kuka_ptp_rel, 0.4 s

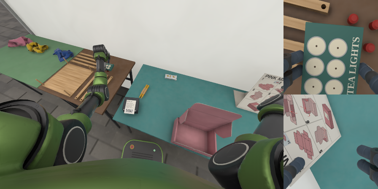R joints 51 71 46 12 -79 160, 576 -798 1109, -3 -3 -100, -87 50 1, 76, tips 0 -47 146, 12 45 146, -12 46 147. L joints 16 47 60 4 -65 153, 772 447 914, 2 24 -97, 100 -9 0, 75, tips 0 47 146, 12 -45 147, -12 -45 147. Torso joints 558. Base. Camera 106 7 1549, 52 7 -85, 14 -99 0

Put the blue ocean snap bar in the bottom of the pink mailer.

R: PTP_REL {A1 0.08, A2 0.25, A3 -0.75, A4 0.10, A5 0.41, A6 -0.14}
R: GRIP(75.1)
L: PTP_REL {A1 -0.14, A2 -0.03, A3 0.13, A4 -0.17, A5 -0.08, A6 0.12}
L: GRIP(60.1)
SET_base({forward 2.7, left 117.6, turn_left 6.20})
